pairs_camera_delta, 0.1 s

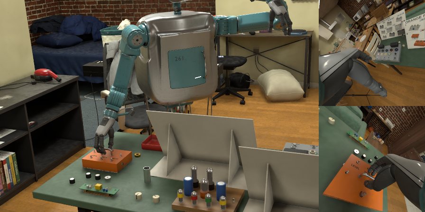R -226 185 1852, 6 95 31, -59 29 -76, 25, tips 16 28 124, 23 67 125, 6 68 124. L 533 -337 1952, 6 95 31, -41 -26 88, 96, tips 15 12 123, 21 -106 124, 4 -106 125. Base. Camera 807, -6 -95 -31

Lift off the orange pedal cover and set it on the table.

R: position x=+0 y=+4 z=+2 rotation rx=-0.1 ry=+0.0 rz=+0.0 grip=-3 thumb thumb_x=+0 thumb_y=+4 thumb_z=+0 index index_x=+0 index_y=-2 index_z=+0 middle middle_x=+0 middle_y=-2 middle_z=+0 | L: position x=+0 y=+0 z=+0 | base forward=+0 left=+0 turn_left=+0.0
